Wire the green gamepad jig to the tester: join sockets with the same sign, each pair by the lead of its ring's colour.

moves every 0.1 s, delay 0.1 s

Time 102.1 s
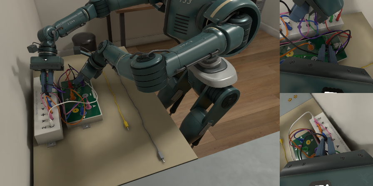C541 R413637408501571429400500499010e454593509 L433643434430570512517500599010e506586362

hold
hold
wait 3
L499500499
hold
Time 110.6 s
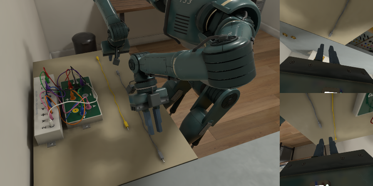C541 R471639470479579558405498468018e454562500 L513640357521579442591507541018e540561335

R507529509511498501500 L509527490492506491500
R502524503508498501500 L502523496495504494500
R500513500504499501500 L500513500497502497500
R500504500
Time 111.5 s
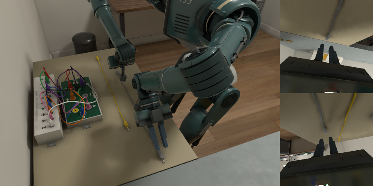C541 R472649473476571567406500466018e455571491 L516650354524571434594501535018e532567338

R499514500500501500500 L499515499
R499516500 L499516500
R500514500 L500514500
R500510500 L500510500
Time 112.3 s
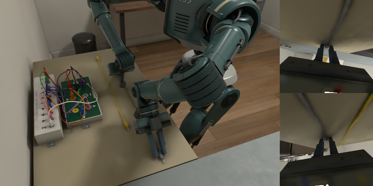C541 R472657473477571567406500467018e455576490 L515658354524571433594501534018e531574338

hold
R500500500500500500482 L500501500501500500482
hold
hold
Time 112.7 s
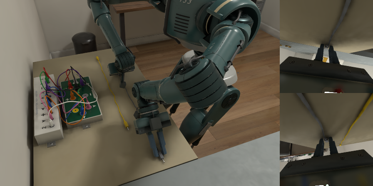C541 R472657473477571567406500467014e455576490 L515658354524571433594501534014e531574338

hold
hold
L501501500500500499500
hold
hold
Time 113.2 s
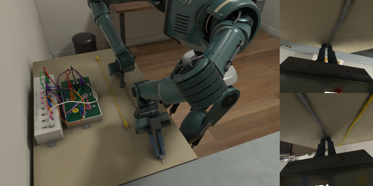C541 R472657473477571567406500467010e455576490 L515658354524571433594500534010e531574338

R501490497497502501500 L500491503503499502500
R500478493494505502500 L498480507505498504500
R494471490490507504500 L491473513508496507500
R487471488487509505500 L483473518510495508500
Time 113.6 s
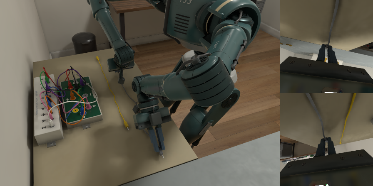C541 R471650470478576562404494473010e454570494 L513651357521577440593504537010e535569336

R481472486486510505500 L478476522511495509500
R478475486486510505500 L477479524511495509500
R477476486486510505500 L476480524511495509500
R476476486486510505500 L475480523511495509500
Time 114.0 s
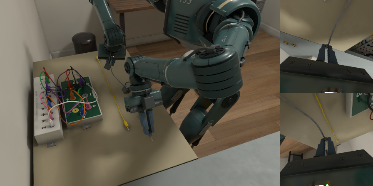C541 R462638464481586547402483491010e454561504 L503641367514588455589509545010e537564336

R476476485486509505500 L475480523511495509500
R476476485486509506500 L475480524511495510500
R476478486486510506500 L475482524511495510500e498493502
R476480486486510506500 L475484524511495510500e497492503
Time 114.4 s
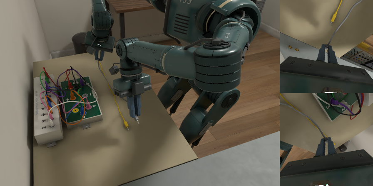C541 R452627458479593530404475510010e454556512 L492632378503596471583513554010e536561337

R476482486486510505500 L475485523511495509500
R476484486486510505500e502494512 L475487523511495509500
R476487486486509506500e502495510 L475490523511495509500
R476489486486509506500e501498509 L475491524511495510500
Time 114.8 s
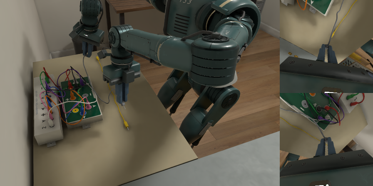C541 R441620451474596513409471530010e455554518 L481626388492599487577515562010e534560338

R476491486486510505500 L475493524512495510500
R475493486486510505500 L475495523512495510500
R476496486486509505500 L475497523511495509500
R476498486486509506500 L474498523511495509500
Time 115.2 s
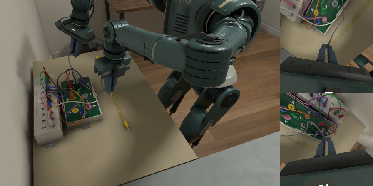C541 R431617445468595497417474549010e455555521 L470624399478597503570514571010e531562340

R476500487485510506500 L475501523511495510500
R476502487485510506500 L475503523511495510500
R476504486486509505500 L475504523511495510500
R475504486486509505500 L475504523511495510500
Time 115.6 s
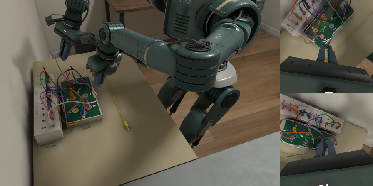C541 R420618439459589482427480566010e454559522 L459625409463591517562511578010e526567341

R476505487486510506500 L475504522511495510500e491511505
R476506488486510506500 L475505523511495510500e490513506
R477510488486509505500 L476510522511495510500e490518506
R479516489486509505500e499510499 L478517520511495509500e492523506
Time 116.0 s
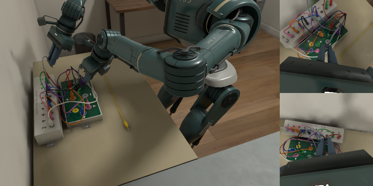C541 R409621433448580470439490579010e453565522 L448627419448581529555505584010e522573344

R485526491488508505500e498522497 L484526513509496508500
R491533494490507504500e498530499 L492534507507497506500
R497533498493505502500e499525499 L497532503505498504500e502518500
R500524500496502502500 L499525501503498503500e503519501
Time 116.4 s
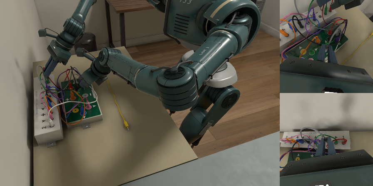C541 R404632431441573465448499585010e452573521 L443639423441573534550500586010e521583346

R500513501 L500513500e504517500
hold
R500500500
hold
L500500500
